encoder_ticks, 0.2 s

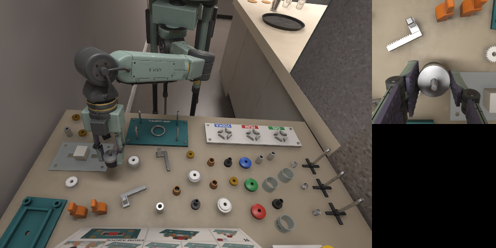R joints -36 105 76 72 91 98 130, 876 -1 111, 25 5 -97, 23 -97 0, 39. Torso joints 578. Base. Camera 1129 225 571, -68 -8 -73, -21 97 9
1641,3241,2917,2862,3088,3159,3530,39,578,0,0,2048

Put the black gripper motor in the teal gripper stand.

1539,3241,2876,3013,3050,3184,3473,30,577,0,0,2048
